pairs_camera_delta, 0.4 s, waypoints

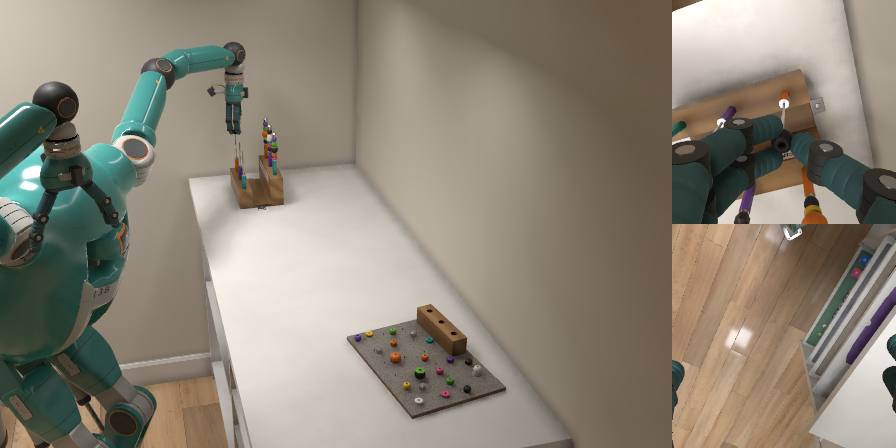R -465 12 1384, -1 90 43, 70 -30 65, 126, tips 0 -75 146, 12 74 147, -12 74 147. L -315 -299 2436, -3 91 41, 10 -41 91, 4, tips 0 12 146, 12 -9 147, -12 -8 147. Base. Camera 1772, 0 -90 -43

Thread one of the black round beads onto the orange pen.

R: position x=+0 y=+0 z=+0 | L: position x=+0 y=+9 z=+4 rotation rx=+0.1 ry=+0.0 rz=+0.0 grip=-4 thumb thumb_x=+0 thumb_y=-7 thumb_z=-3 index index_x=+0 index_y=+6 index_z=-2 middle middle_x=+0 middle_y=+5 middle_z=-2 | base forward=+0 left=+0 turn_left=+0.0
